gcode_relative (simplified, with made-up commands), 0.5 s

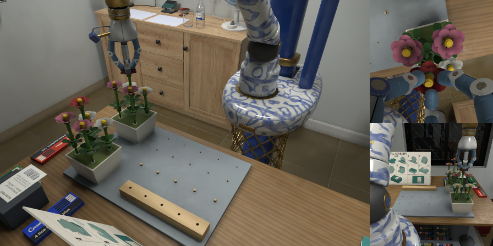R 407 -319 1063, -1 0 -100, -68 -73 1, 19, tips 0 -18 147, 15 8 146, -15 9 147. Base. Camera 968 263 1426, -67 -44 -60, -54 84 -1

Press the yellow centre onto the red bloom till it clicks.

G91 G1 X0.2 Y0.1 Z10.7 A0.0 B0.0 C0.0 S15.5
M100 (thumb) 0.0 2.7 0.0
M100 (index) -1.2 -1.2 0.0
M100 (middle) 2.7 -1.5 0.0
